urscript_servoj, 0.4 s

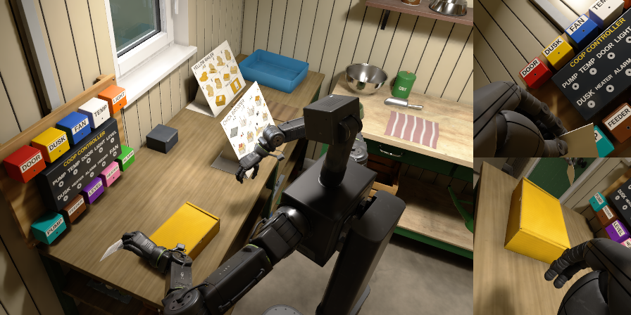R joints 80 62 -92 125 87 -42 -10, 421 -111 162, 3 8 -100, 35 93 8, 44, tips 13 11 104, 20 67 105, 5 68 105, -8 34 56, -18 33 50. L joints 27 89 -66 125 -48 -64 128, 491 412 195, 81 20 -55, -53 -13 -84, 0, tips 13 -34 104, 20 -44 105, 5 -45 105, -9 -35 49, -18 -34 45. Torso joints 795. Base. Camera -228 824 1210, 47 -61 -64, -76 -64 6
servoj([1.4021, 1.0896, -1.6070, 2.1795, 1.5154, -0.7369, -0.1717]) # right
rq_move(117) # right
set_thumb([0.013, 0.011, 0.104]) # right
set_index([0.020, 0.067, 0.105]) # right
set_middle([0.005, 0.068, 0.105]) # right
set_ring([-0.008, 0.034, 0.056]) # right
set_little([-0.018, 0.033, 0.050]) # right
servoj([0.4642, 1.5597, -1.1512, 2.1744, -0.8444, -1.1154, 2.2291]) # left
rq_move(255) # left
set_thumb([0.013, -0.034, 0.104]) # left
set_index([0.020, -0.044, 0.105]) # left
set_middle([0.005, -0.045, 0.105]) # left
set_ring([-0.009, -0.035, 0.049]) # left
set_little([-0.018, -0.034, 0.045]) # left
set_torso([0.795])
set_base([0.000, 0.000, 0.0000])

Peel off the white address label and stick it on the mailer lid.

servoj([1.3985, 1.0940, -1.6065, 2.1702, 1.5294, -0.7329, -0.1914]) # right
rq_move(116) # right
set_index([0.020, 0.066, 0.105]) # right
servoj([0.4683, 1.5499, -1.1476, 2.1751, -0.8355, -1.1153, 2.2112]) # left
rq_move(254) # left
set_thumb([0.014, -0.039, 0.103]) # left
set_index([0.019, -0.041, 0.104]) # left
set_middle([0.005, -0.043, 0.104]) # left
set_little([-0.017, -0.034, 0.045]) # left
set_base([-0.031, 0.042, 0.1240])
